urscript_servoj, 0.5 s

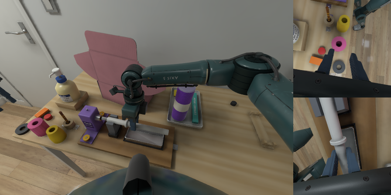R joints 87 11 -98 91 -83 81 6, 391 30 108, -17 5 -98, 94 -29 -17, 20. L joints 99 60 -113 42 126 -102 51, 458 512 182, -18 -45 -88, -93 36 1, 37. Torso joints 380. Base. Head -3 44. Camera 111 -4 531, 71 -3 -70, -5 -100 0
servoj([1.5238, 0.1925, -1.7087, 1.5920, -1.4447, 1.4100, 0.1027]) # right
rq_move(210) # right
servoj([1.7297, 1.0467, -1.9736, 0.7382, 2.2026, -1.7870, 0.8817]) # left
rq_move(170) # left
set_torso([0.380])
set_base([0.000, 0.000, 0.0000])
set_head([-0.0488, 0.7735])

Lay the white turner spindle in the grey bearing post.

servoj([1.5103, 0.1311, -1.7101, 1.5160, -1.4480, 1.4079, 0.0888]) # right
rq_move(254) # right
servoj([1.7293, 1.0463, -1.9736, 0.7372, 2.2028, -1.7873, 0.8813]) # left
set_base([0.000, 0.000, 0.0001])
